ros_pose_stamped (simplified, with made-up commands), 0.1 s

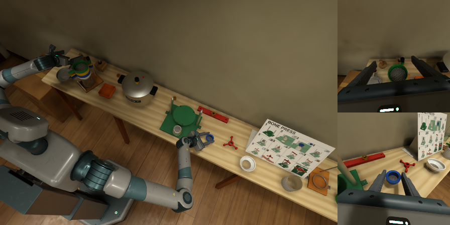R 635 -628 83, 66 -55 -50, -64 -77 0, 55. L 642 423 345, 81 14 -57, 17 -98 0, 128. Base. Camera 40 -532 1411, 43 16 -89, 44 -90 5
right_pose: {position: {x: 0.6354, y: -0.6276, z: 0.0830}, orientation: {x: 0.816, y: -0.294, z: 0.468, w: 0.170}}
right_gripper: {position: 0.0549}
left_pose: {position: {x: 0.6419, y: 0.4231, z: 0.3446}, orientation: {x: -0.884, y: -0.077, z: -0.459, w: 0.040}}
left_gripper: {position: 0.1280}
base: {forward: 0.0000, left: 0.0000, turn_left: 0.000}

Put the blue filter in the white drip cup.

right_pose: {position: {x: 0.6331, y: -0.6202, z: 0.0860}, orientation: {x: 0.817, y: -0.290, z: 0.469, w: 0.168}}
right_gripper: {position: 0.0510}
left_pose: {position: {x: 0.6421, y: 0.4230, z: 0.3446}, orientation: {x: -0.884, y: -0.077, z: -0.459, w: 0.040}}
base: {forward: 0.0000, left: -0.0001, turn_left: 0.000}
